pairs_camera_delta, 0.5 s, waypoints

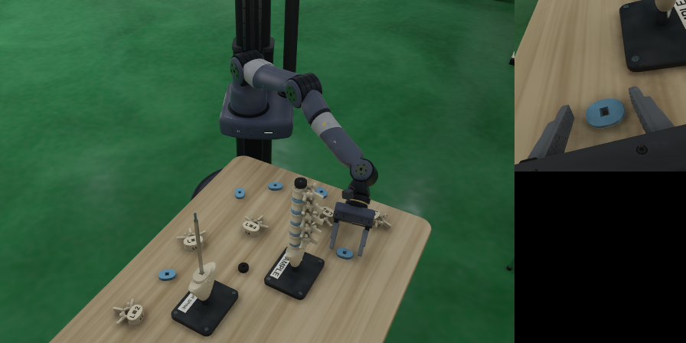R 249 215 1416, -27 94 -19, -94 -21 27, 69. Base. Camera 1089, 0 -77 -63

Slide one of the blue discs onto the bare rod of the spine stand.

position x=-1 y=+10 z=+5 rotation rx=-0.1 ry=+0.0 rz=+0.0 | base forward=+0 left=+0 turn_left=+0.0
